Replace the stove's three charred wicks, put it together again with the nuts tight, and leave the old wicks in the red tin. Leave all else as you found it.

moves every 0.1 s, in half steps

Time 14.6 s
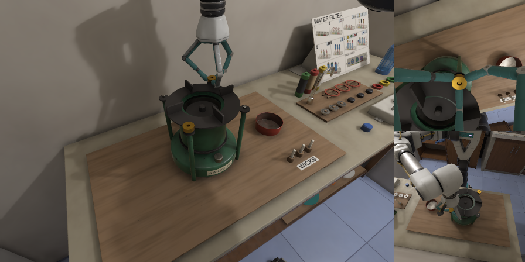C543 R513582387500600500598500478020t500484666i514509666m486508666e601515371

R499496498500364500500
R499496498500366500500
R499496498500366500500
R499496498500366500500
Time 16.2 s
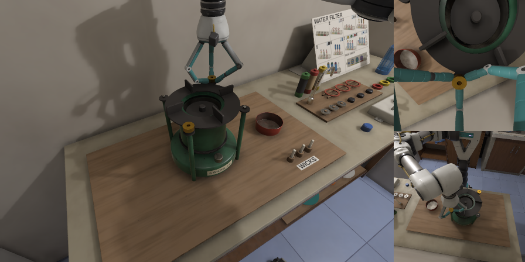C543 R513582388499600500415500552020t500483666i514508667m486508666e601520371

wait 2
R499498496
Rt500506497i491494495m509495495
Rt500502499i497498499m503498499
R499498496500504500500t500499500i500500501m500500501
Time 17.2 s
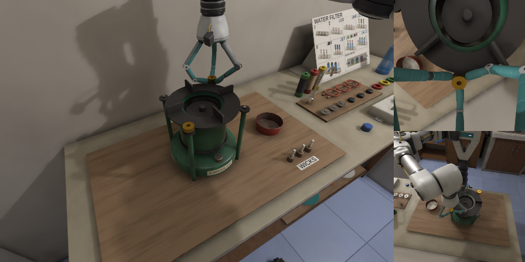C543 R513582388499600500427500568027t500480667i517510667m484510667e600519371

R501498496500604500500
R499498498500622500500t500499500m498501500
R499496498500632500500m498501500
R499496498500636500500
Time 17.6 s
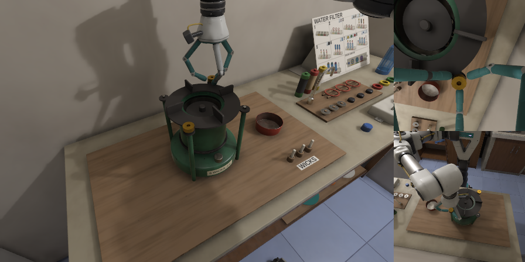C543 R513582388500600500489500599031t500478667i519511667m481512667e600518371

R499496496500638500500t500499500
R501498496500638500500
R500498498500638500500
R500498498500636500500
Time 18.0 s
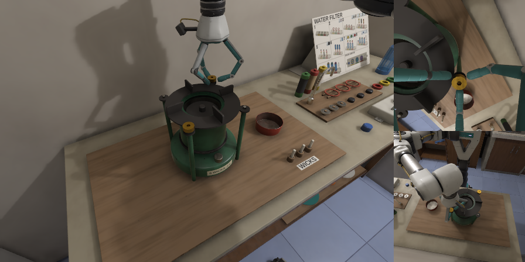C543 R513581388500600500566500575032t500477667i519511667m480512667e600518371

R499498498500636500500
R499498496500636500500e500490498
R499498496500638500500
R499498496500638500500
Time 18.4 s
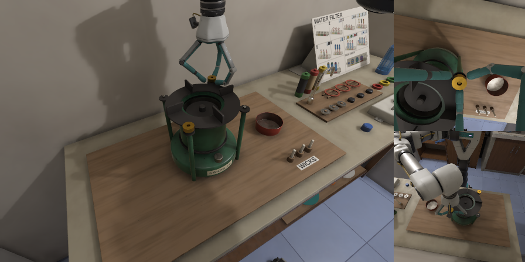C543 R513582387500600500600500503032t500477667i519511667m480512667e601516371

R499498498500638500500
R499498498500636500500
R499496498500636500500
R501496496500636500500
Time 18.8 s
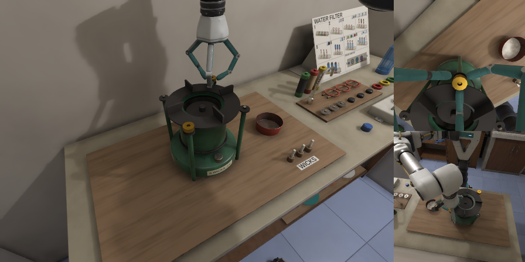C543 R513581388500600500571500429032t500477667i519511667m480512667e601515370

R501498496500638500500
R500498498500638500500
R499498498500638500500
R499498498500638500500
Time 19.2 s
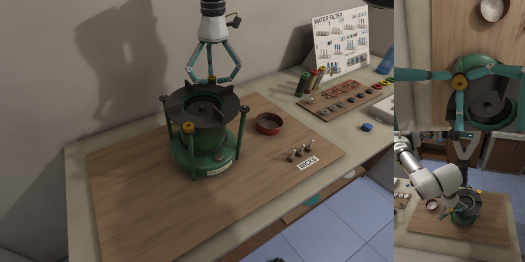C543 R513582388499600500496500400032t500477667i519511667m480512667e601514370

R499498496500638500500e499490498
R499498496500636500500
R499496496500636500500
R499498498498636500500
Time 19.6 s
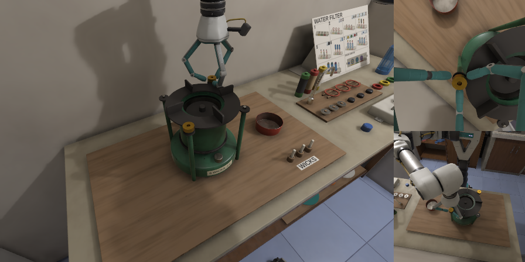C543 R513582387500600500425500434032t500477667i519511667m480512667e601512370

R499496498498638500500
R500498498500630500500
R500498498500592500500
R501498496500548500500
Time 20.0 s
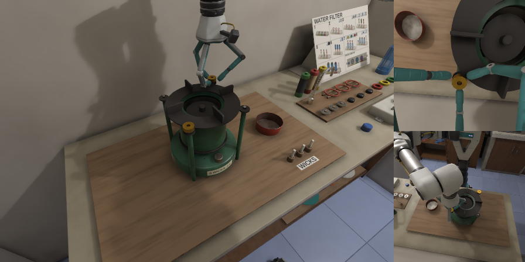C543 R513581388500600500400500497032t500477667i519511667m480512667e601510369

hold
hold
hold
R499498498500498500500t500502500i498499500m502498500
R499498498500494500500t500504500i496498500m504497500
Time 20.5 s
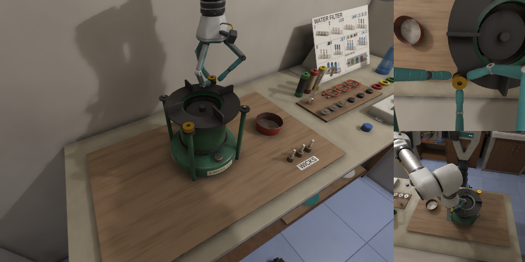C543 R513581388500600500400500500031t500478667i519511667m481511667e601510369

R499498498500486500500t500504500i496498500
R499498496502476500500t500504500i496498500m504498500
R501498496502452500500t500504501i501500500m504498501
R501498496500424500500t500501500i499499499m501500500
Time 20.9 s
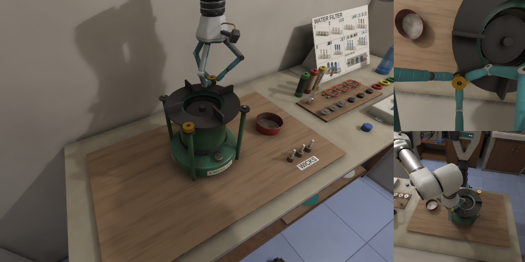C543 R513581388500600500401500486023t500482668i516510668m485509668e601511369

R499498498500396500500t500504497i493495496m506497496e498506501
R499498498500378500500t500508494i488492493m511494492
R499496498502368500500i489493494m511494494
R499496498502364500500i489494494
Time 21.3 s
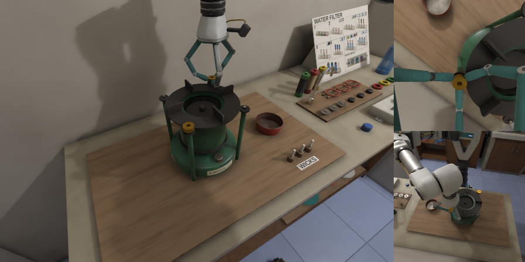C543 R513582387500600500431499428021t500483666i515509667m485508666e601512370

R499496498502362500500t500509495i488493493m512494493
R499496498500362500500t500510494i486492492m514493492
R500496498500362500500i485491492
R499496496500362500500i486491492m515492492
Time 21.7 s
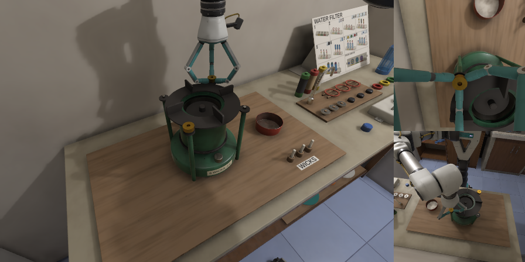C543 R513582388500600500506500400021t500484665i514509666m485508666e601514370

R499496496502364500500
R499496498502364500500
R500496498502362500500
R500496498502362500500
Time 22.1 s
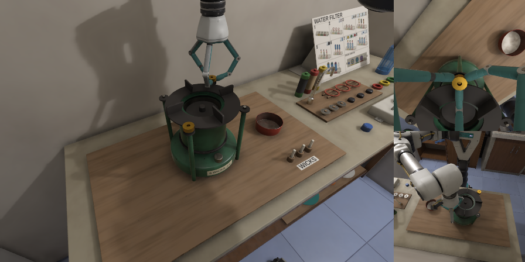C543 R513582387499600500577500436020t500484665i514509666m485508666e601516371

R500496498500362500500e500504500
R500496498500364500500
R499496498502364500500
R499496498502362500500
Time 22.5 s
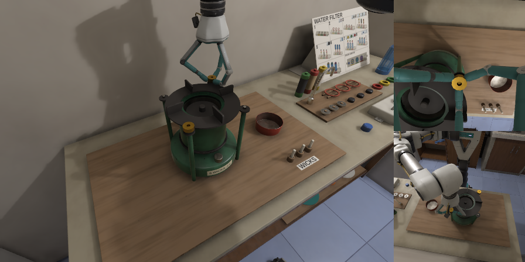C543 R513582387500600500599500513020t500483665i514509666m485508666e601516371

R499496498500362500500
R499496498500362500500
R499496498500362500500
R500496498500362500500
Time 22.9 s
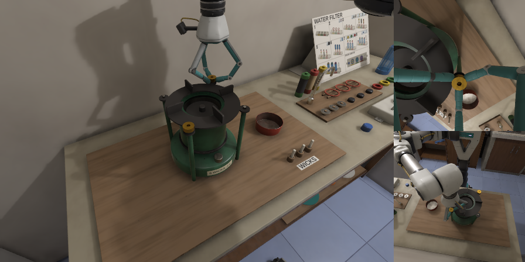C543 R513582387500600500558500582020t500483666i514508666m485508666e601518371

R500496498500362500500i486492493m516494492
R499496498500364500500
R499496498500364500500
R499496498500364500500
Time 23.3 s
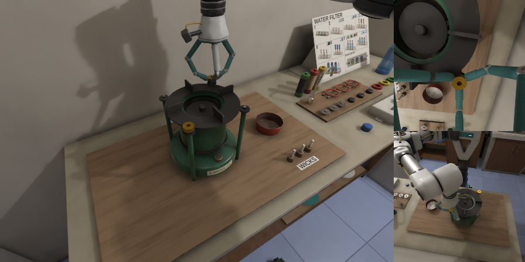C543 R513581387499600500480500598020t500483666i514508667m486508666e601519371

R499496498500362500500
R499496498500370500500
R499496498500408500500
R499496498500452500500
